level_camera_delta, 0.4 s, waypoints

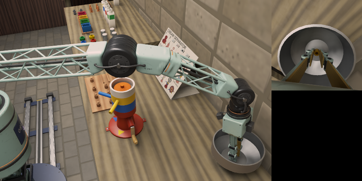R 411 945 696, 11 99 -10, 64 0 76, 25. Camera 974, -3 62 78, 100 4 0

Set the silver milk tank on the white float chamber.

R460367519500500500488
